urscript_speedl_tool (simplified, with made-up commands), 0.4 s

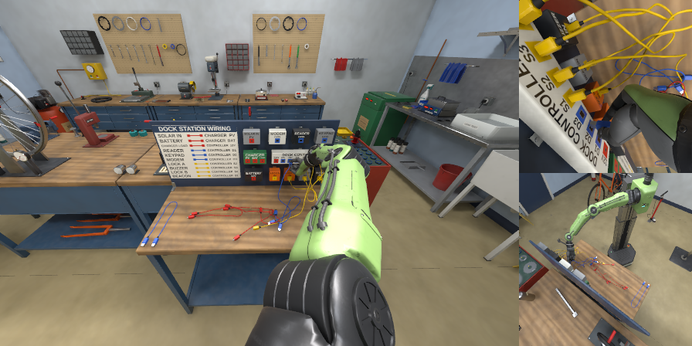R 168 495 779, -57 18 80, 5 98 -19, 1, tips 16 37 123, 16 60 125, 7 45 63, -10 44 56. Base. Head -60 36. Camera 708, 0 58 81, 100 0 0

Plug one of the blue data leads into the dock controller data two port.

speedl(in_tool([-0.019, 0.007, -0.029, -0.03, -0.18, 0.10]), a=5)
rq_move(255)
set_thumb([-0.004, -0.038, 0.020])
set_index([-0.008, 0.037, 0.022])
set_middle([0.000, 0.000, 0.000])
set_ring([0.000, 0.000, 0.000])
set_base([0.000, 0.000, 0.000])
set_head([0.00, 0.00])
